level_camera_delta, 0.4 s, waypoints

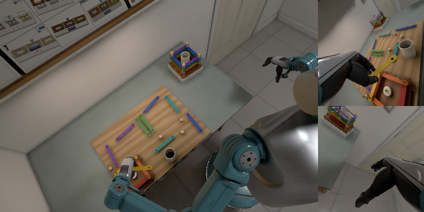R 514 901 611, 0 100 0, -32 0 95, 96, tips 15 -12 123, 21 106 124, 4 106 125. L -226 882 114, 0 100 4, 6 4 -100, 15, tips 15 -32 125, 21 -61 126, 4 -62 126. Base. Camera 1070, -11 89 44, 99 12 0

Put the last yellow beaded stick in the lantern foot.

R500500500500500500500 L493504451500449500486t500496499i500503499m500502500
